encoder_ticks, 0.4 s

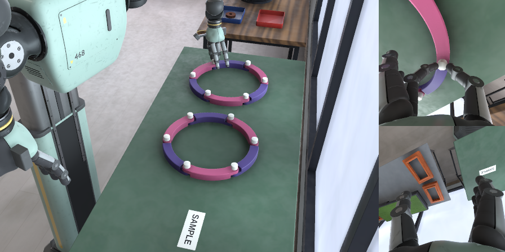R joints 1 136 4 110 -75 44 27, 398 -466 440, 0 0 -100, 0 100 0, 126, tips 0 -75 145, 23 74 147, 0 74 147, -23 74 147. L joints 81 118 -117 84 -53 12 21, 113 721 52, 7 -5 -100, -80 60 -8, 14, tips 0 18 144, 23 -89 140, 0 -14 145, -23 -88 140. Torso joints 814. Base. Camera 849 -692 934, -41 67 -62, 85 52 1
2056,3592,2091,3295,1194,2548,2355,126,0,-75,145,23,74,147,0,74,147,-23,74,147,2970,3387,714,3008,1440,2181,2290,14,0,18,144,23,-89,140,0,-14,145,-23,-88,140,814,0,0,2048

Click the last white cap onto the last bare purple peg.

2056,3592,2091,3296,1194,2548,2355,126,0,-75,145,23,74,147,0,74,147,-23,74,147,2968,3389,709,2999,1445,2188,2281,0,0,14,143,23,-89,140,0,-9,144,-23,-88,140,814,0,0,2048
